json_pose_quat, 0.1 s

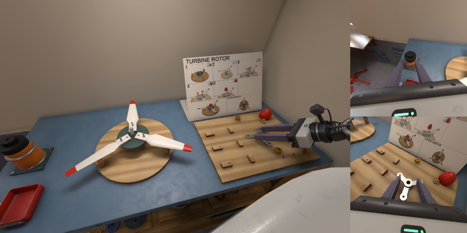R 322 -555 40, 73 18 -66, 24 -97 0, 56. L 542 304 225, 74 9 -67, 12 -99 0, 43. Base. Head -28 42. Camera 144 -39 493, 66 -35 -67, -47 -88 0
{"right": {"position": [0.322, -0.555, 0.040], "rotation": [0.050, -0.905, -0.109, -0.408], "gripper": 0.056}, "left": {"position": [0.542, 0.304, 0.225], "rotation": [0.025, -0.911, -0.057, -0.407], "gripper": 0.043}, "base": [0.000, 0.000, 0.000], "head": [-0.489, 0.732]}

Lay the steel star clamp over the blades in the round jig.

{"right": {"position": [0.322, -0.554, 0.037], "rotation": [0.049, -0.905, -0.110, -0.407]}}
